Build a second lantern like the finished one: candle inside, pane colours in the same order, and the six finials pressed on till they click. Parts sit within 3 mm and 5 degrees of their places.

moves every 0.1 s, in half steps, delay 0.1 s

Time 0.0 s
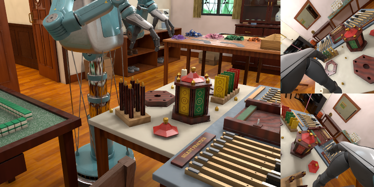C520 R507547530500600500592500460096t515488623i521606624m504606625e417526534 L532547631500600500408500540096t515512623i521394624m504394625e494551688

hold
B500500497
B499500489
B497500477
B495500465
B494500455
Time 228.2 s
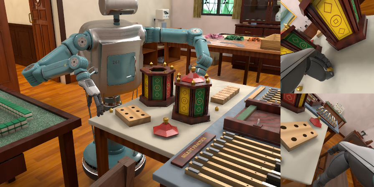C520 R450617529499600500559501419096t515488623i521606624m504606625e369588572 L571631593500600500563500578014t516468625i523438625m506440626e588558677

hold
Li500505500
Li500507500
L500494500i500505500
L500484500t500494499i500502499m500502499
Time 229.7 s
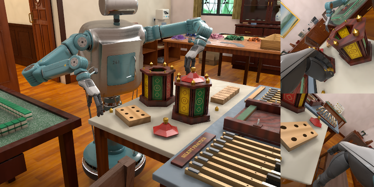C520 R450617529499600500559501419096t515488623i521606624m504606625e369589572 L566586592500600500563500578010t515467624i524443625m507441625e587538680

L434418486e484456479
L421430481e481456476
L410448480e479460466
L403462476e476462463
L397478477e473462460
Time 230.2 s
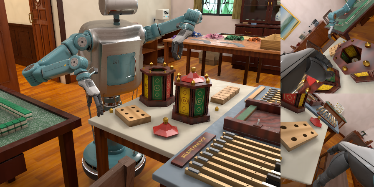C520 R450617529499600500559501419096t515488623i521606624m504606625e369589572 L546569587501600500563500578010t515467624i524443625m507441625e582527672

L394496476e471470454
L399514477e471476454
L406530479e471482454
L421538483t502491497m500504498e472486458
L441542487t502490497i498506498
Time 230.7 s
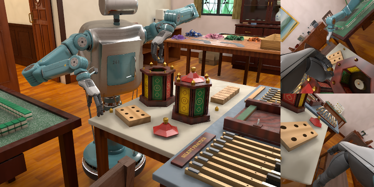C520 R449617529499600500559501419096t515488623i521606624m504606625e369589572 L521573582501600500563499578010t516467624i524443625m507441625e574521660

L463538491t502491497i498505498
L481528497t501492498m499503499
L491514498
L498506499
hold
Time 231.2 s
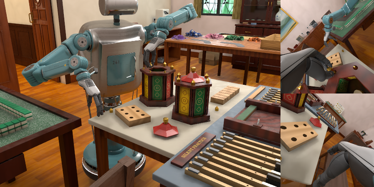C520 R450617529499600500559500419096t515488623i521606624m504606625e369589571 L515579580500600500563500578010t516467624i524443625m506442625e572521656

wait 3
L500500500
hold
hold
L498504501498500499500
L499508502493500496500
L499512502490500494500
L499514502490500494500
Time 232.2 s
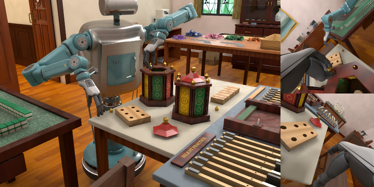C520 R450617529499600500559501419096t515488623i521606624m504606625e369589572 L515581580502600497563501578010t516467624i524443625m506442625e572520657

L498518501493500496500
L498520501
L499518502
L501514502499500498500e495494497
L500506500
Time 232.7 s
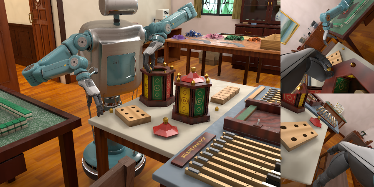C520 R450617529499600500559501419096t515488623i521606624m504606625e369588572 L515585581505600492563503578010t516467624i524443625m506442625e571519657

hold
L500504500t500493498i499505499
Lt500492498
Lt500491498
L500502500t501495499i500503499m500502499
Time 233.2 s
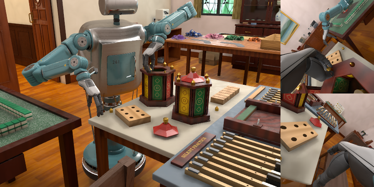C520 R450617529499600500559501419096t515488623i521606624m504606625e369588572 L514585581505600492563503578010t515467624i523443626m506442625e571519657

L502500499t501500500i500500499m500501500
Lt501501500i500499500m500499500
L500500500t500502500i500498500m500498500
Lt500502500i500497500m500497500
Lt500503500i500497500m500497500
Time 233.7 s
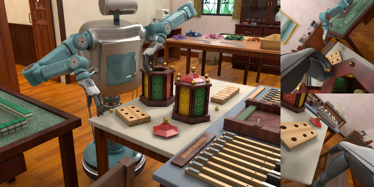C520 R450617529499600500559501419096t515488623i521606624m504606625e369588572 L515585581506600492563502578013t516469625i524441626m506440625e571519657

Lt500509500i500490500m500491500
Lt500509500i500490500m500491500
Lt500507500
Lt500502500
Lt500499500i500499500
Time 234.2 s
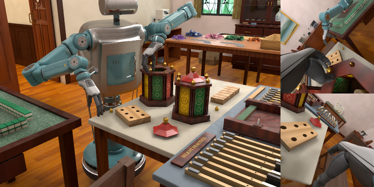C520 R450617529499600500559501419096t515488623i521606624m504606625e369588572 L515585581506600492563502578032t515478625i524430625m506430625e571519657

L500494500t500501500i500498500m501498500
L502486499i500498500
L508468498500496500500
L517452495501494502500m500499500
L535440491501492502500
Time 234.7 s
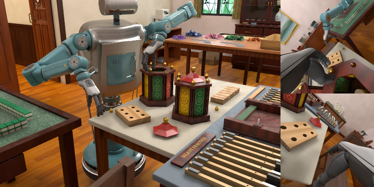C520 R450617529499600500559501419096t515488623i521606624m504606625e369588572 L516581580506600492562503579035t515478624i524428625m507428625e571518659

L553436488502486501500e507490525
L572440483502480501500e507492525
L586446480502476501500e508496523
L597462477502474501500e509502518
L603472475502474501500e507504513
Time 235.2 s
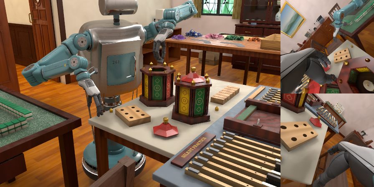C520 R450617529500600500559501419096t515488623i521606624m504606625e369588572 L533566576505600495549502587036t515478624i524428625m507428625e574517665

L605484475502472501500
L607490474501472502500
L609500476501470502500
L607508476502470501500
L605518475502472501500e502516483
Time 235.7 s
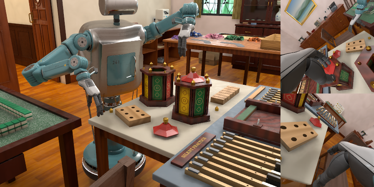C520 R450617529499600500559500419096t515488623i521606624m504606625e369589572 L561563570503600498525501597036t515478624i524428625m507428625e576521664

L603526475501474502500e501516479
L599536476501474502500e502524475
L595546477501474502500
L584562480500476500500
L574574483500480500500
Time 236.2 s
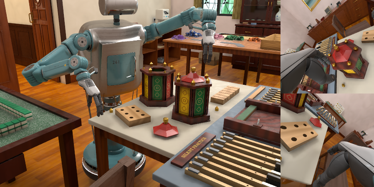C520 R450618529499600500559501419096t515488623i521606624m504606625e369589572 L586572564501600500501500600036t515478624i524428625m507428625e577529658

L557586487500484500500
L543596489500488500500
L527602493500492500500e506546484
L517606495e504546491
L508608498e504548491
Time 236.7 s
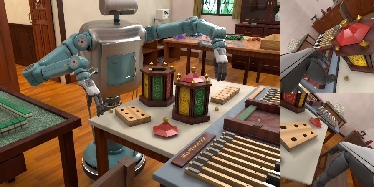C520 R450617529499600500559500419096t515488623i521606624m504606625e369588572 L598596561500600501490499599036t515478624i524428625m507428625e578542653

L504606499
L502594499
L500578500
L500556500
L500534500
